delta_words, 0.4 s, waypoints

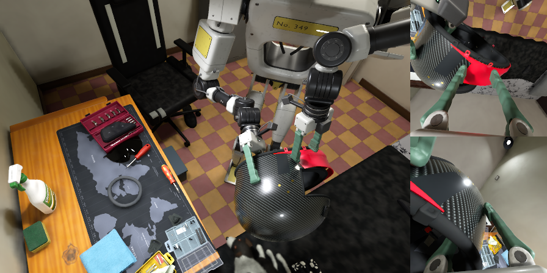R 199 706 360, 5 8 -100, -72 -69 -9, 28. L 342 645 435, 14 98 -15, 86 -4 51, 61. Camera 1022, 3 80 60, 100 -4 0

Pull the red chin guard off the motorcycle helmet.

R up 7 away 2 tipright 4 close 28 L right 3 down 2 away 1 tipright 1
